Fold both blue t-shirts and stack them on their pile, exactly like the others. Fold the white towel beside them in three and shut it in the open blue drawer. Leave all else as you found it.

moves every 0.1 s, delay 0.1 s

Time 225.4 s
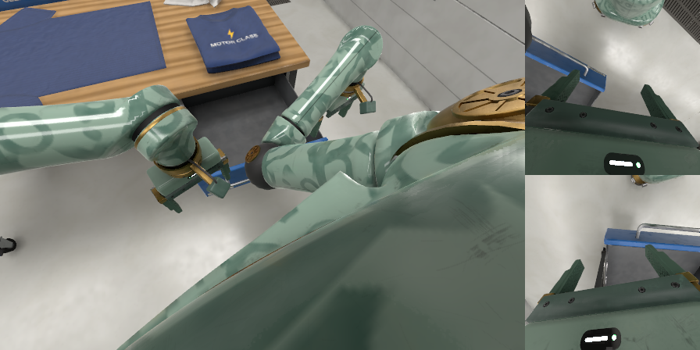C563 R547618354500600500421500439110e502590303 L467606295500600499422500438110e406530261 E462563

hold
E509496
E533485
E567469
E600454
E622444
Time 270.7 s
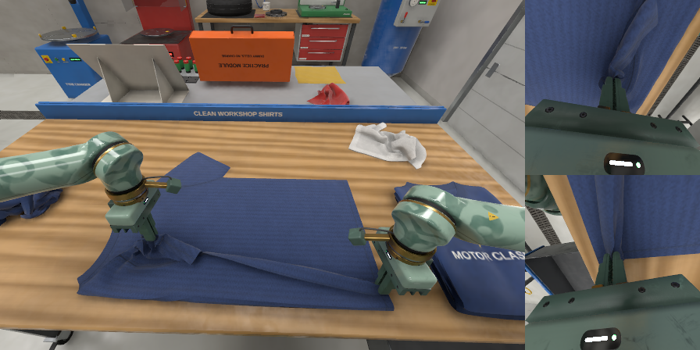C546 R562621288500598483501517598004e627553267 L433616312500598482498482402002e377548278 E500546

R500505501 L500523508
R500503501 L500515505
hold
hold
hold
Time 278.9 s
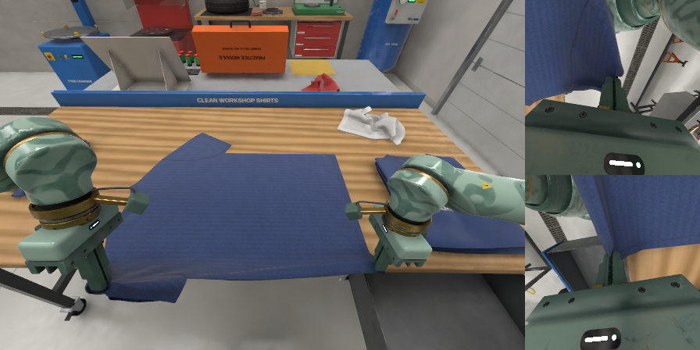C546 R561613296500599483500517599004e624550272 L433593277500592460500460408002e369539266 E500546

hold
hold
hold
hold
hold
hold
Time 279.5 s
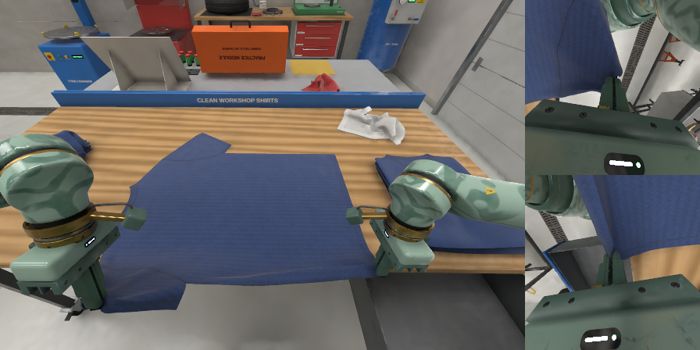C546 R561613295500598483500517598004e625550271 L433594273500591458500458409002e368540265 E500546

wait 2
R500499505498500500500 L500496511
R500499510497500500500 L500492523
R500498512496500500500 L500491529
R500497511496500500500 L499491529
R500497511496500500500 L499491528500500500500
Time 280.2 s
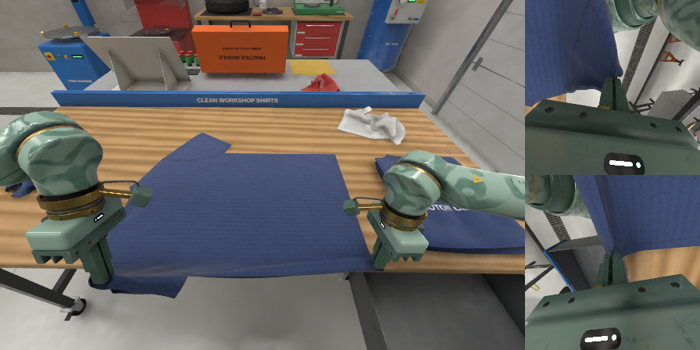C546 R561613299500598478500522598004e623550274 L433591283500591458500458409002e370539269 E500546

R500498512496500500500 L500491528
R501499512496500500500 L500493528
R500499511497500500500 L499496527
R500499511497500500500 L499497527
R500500511496500500500 L499497527
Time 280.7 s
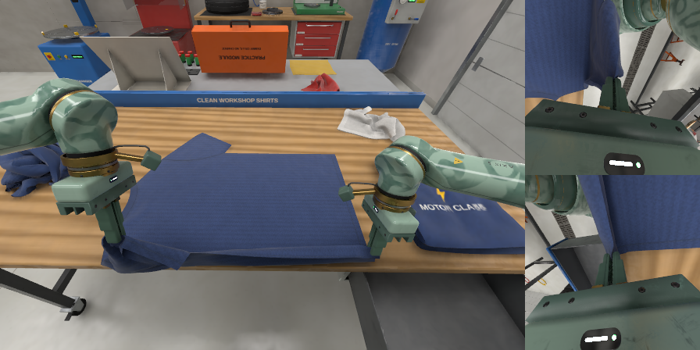C546 R561612305500596471500529596004e620550279 L433588298500590457500457410002e375536276 E500546

R500500511496500500500 L499497527
R500500511496500500500 L500498527
R500501509496500500500 L500503526
R500502509497500500500 L499508525
R500503509497500499500 L499511525
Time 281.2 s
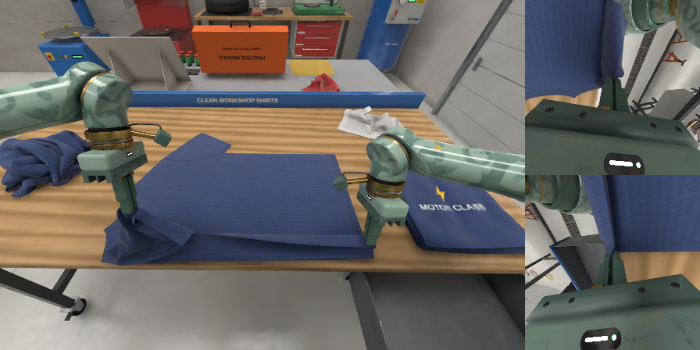C546 R561612311500593464500536593004e615550284 L432588313500590457500457410002e382534284 E500546

R500503508496500499500 L499511526
R500503508496500500500 L499511526
R500503508496500500500 L499511525
R500503507496500500500 L500515523
R500504507497500500500 L500519522
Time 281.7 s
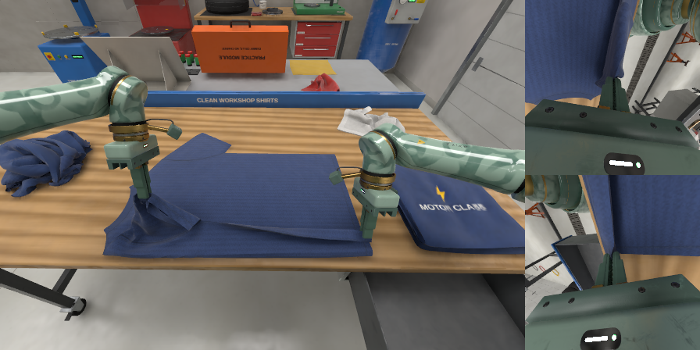C546 R561614316500590457500543590004e611550288 L432595327500590457500457410002e389535291 E500546

R500505507497500500500 L499521520
R500505506496500500500 L499521520
R500505506496500500500 L499522521
R500505506496500500500 L500521520
R500505505496500500500 L500522516
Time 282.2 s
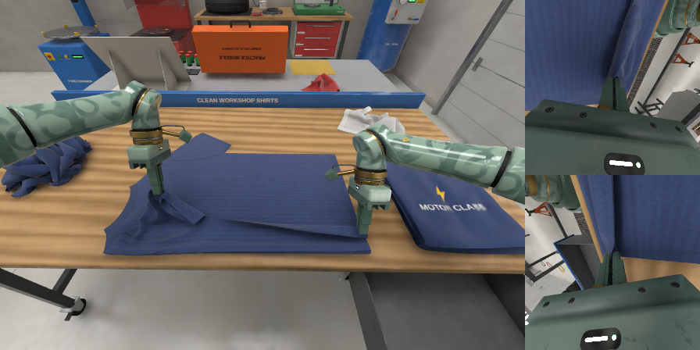C546 R561617320500587451500549587004e606551292 L432607339500590457500457410002e399540298 E500546

R500505504497500500500 L500523513
R500505503497500500500 L500523512
R500505503496500500500 L500523511
R500505503496500500500 L500523512500500500500
R500505503497500500500 L500522511
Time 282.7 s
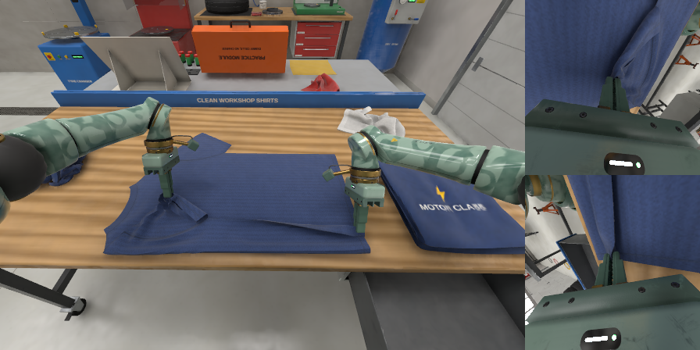C546 R561620322500583445500555583004e601552295 L431619346500590457500457410002e410548302 E500546

R500503502498500500500 L500514506
L500504502
hold
hold
hold
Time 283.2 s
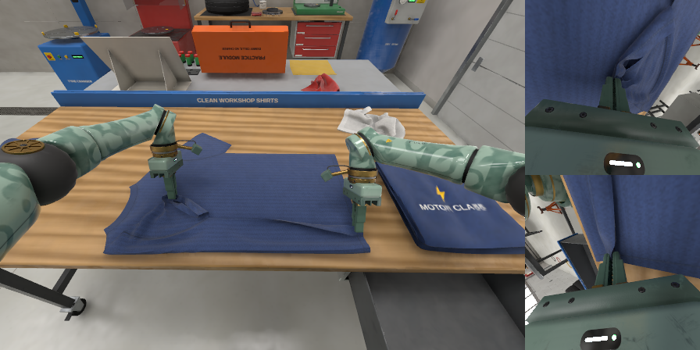C546 R561621323500582443500557582004e598553297 L432624348500591457500457409002e417552304 E500546

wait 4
R500500500504500500510 L500500500503500500510
R500499501508500500514 L500499501505500500515
R500499501510500500500 L500498501505500500500
R500499502510500500508 L500498502505500500509
R500499502510500500500 L500499502506500499500
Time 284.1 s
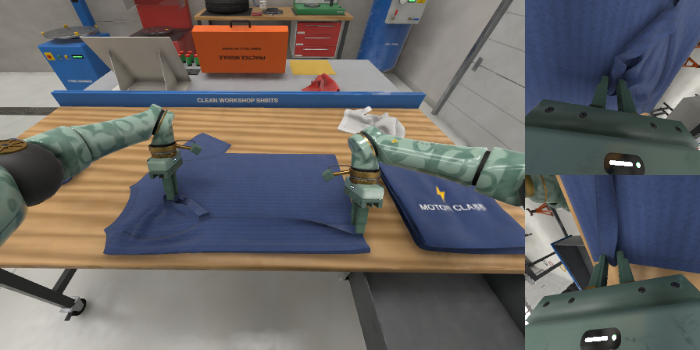C546 R561621323500587451500549587018e602553294 L432624349500593462500462407017e413551303 E500546

R500499504510500500500 L500499503507500499500
R500501512512500500500 L500500509510500500500
R500502520514500500500 L501501517513500500500
R500503524516500500500 L501501521514500500500
R500500524516500500505 L501499521514500500504
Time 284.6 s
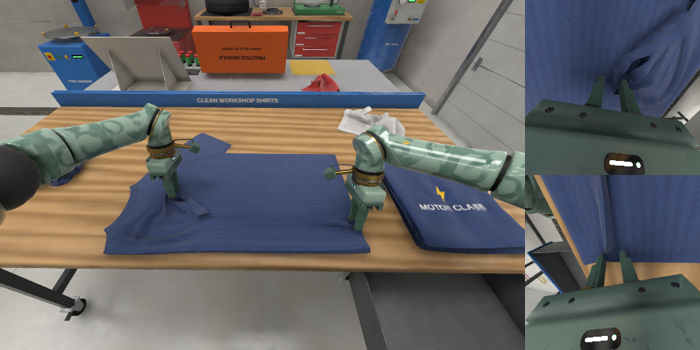C546 R561621329500596471500529596026e606553291 L432624354500598478500478402026e406551301 E500546

R500492519512500500500 L501491515513500500500
R500482513508500500508 L501482508510500500505
R500478510507500500500 L499478505508500500500
R500478508507500500504 L500478505508500500505
R500477509506500500500 L500477505508500499500
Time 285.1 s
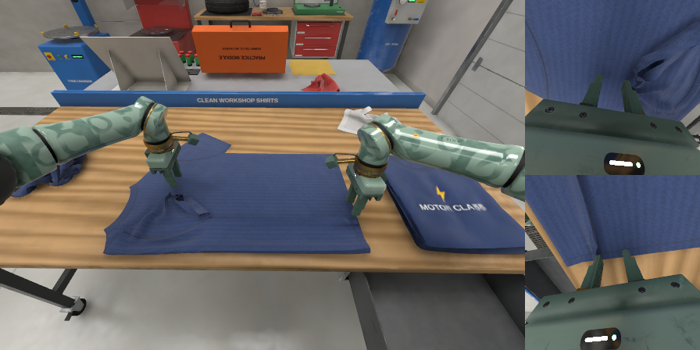C546 R561616338500600492500508600036e609550290 L432619361500600499500499400035e400548298 E500546

R500479509505500500500 L500479505507500500500
R500487505504500500500 L500487502504500500500
R500496501
R500499500
L500500500
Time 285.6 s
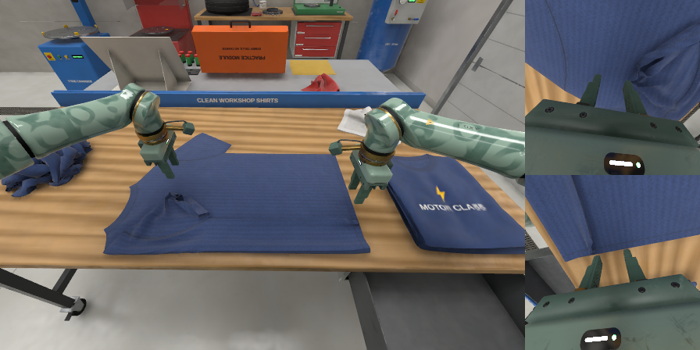C546 R561608342500600500500500600040e610547289 L432610363500600509500509400040e396545296 E500546

hold
B502500500
B504501500
B507502500
R500500500 B510503500
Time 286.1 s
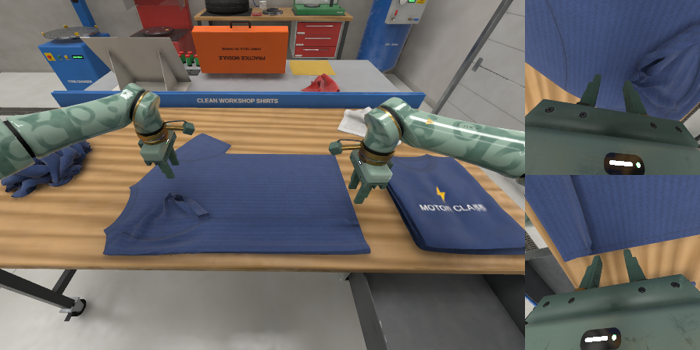C546 R561607342500600500500500600040e610546289 L432610363500600509500509400040e396545296 E500546

B513503500
B516504500
B518504500
B520505500
B521505500
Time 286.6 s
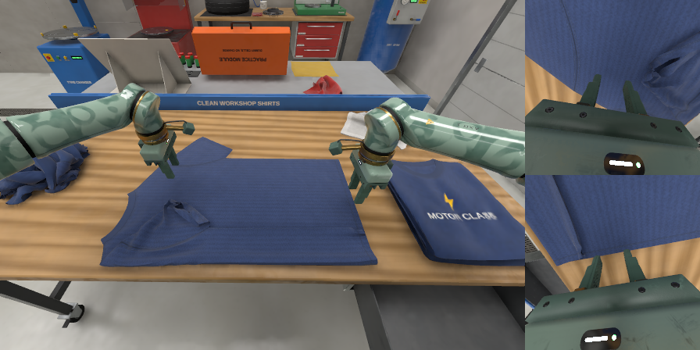C546 R561607342500600500500500600040e610546289 L432610363500600509500509400040e396545296 E500546

B522506500
B522506501
B522506501
B522505500
B522505500
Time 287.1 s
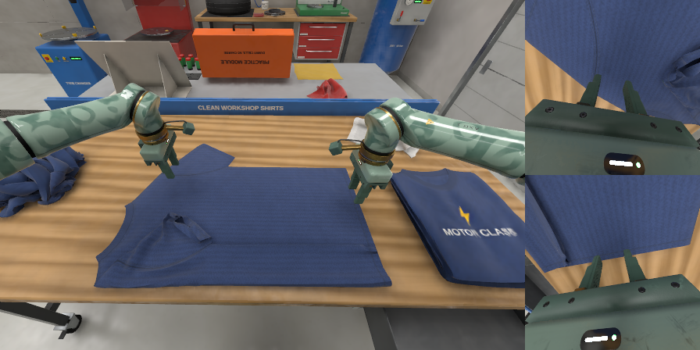C546 R561607342500600500500500600040e610546290 L432611363500600509500509400040e396545297 E500546

B521505500
B519505500
B517504500
B515504500
B513503500
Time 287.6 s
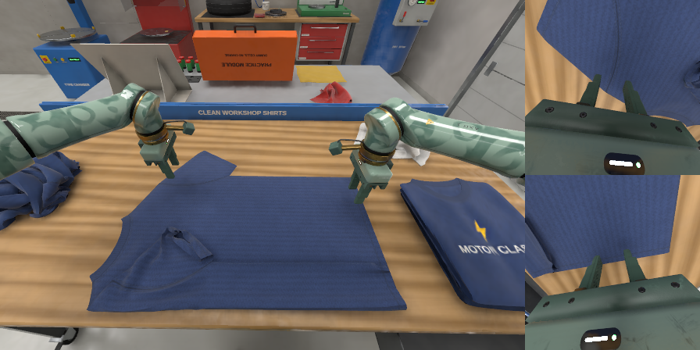C546 R561608342500600500500500600040e610546289 L432611363500600509500509400040e397545296 E500546

B510502500
B507502500
B504501500
hold
hold
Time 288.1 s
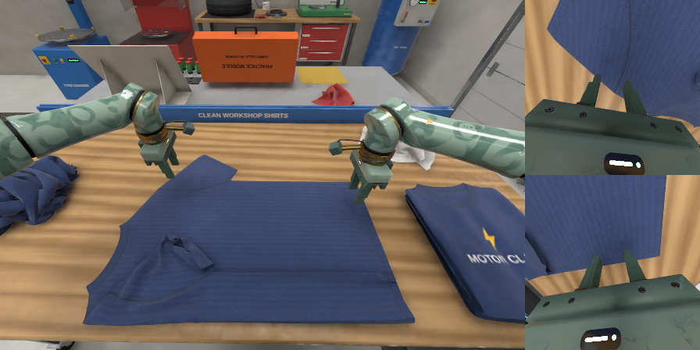C546 R561608342500600500500500600040e610546289 L432611363500600509500509400040e396545296 E500546

hold
hold
hold
R501500501 L501500502501497499500
R502500502 L503500504502494497500
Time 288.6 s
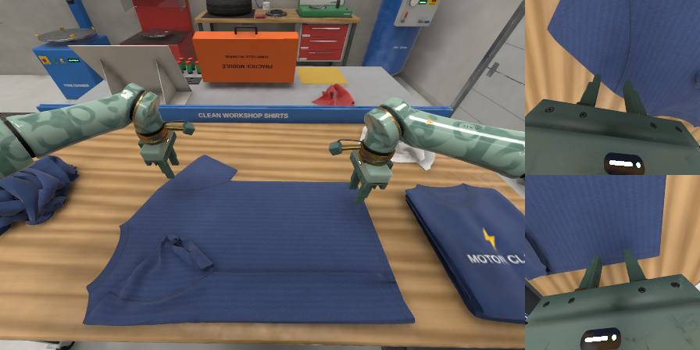C546 R561608342500600500500500600040e610546289 L432611363500600509500509400040e396545296 E500546

R502501503 L503501506503492496500
R502501504 L503501507503491496500
R502501504 L504501507503491496500
R503501505 L505501508504490496497
R503502505 L504501509504489495500
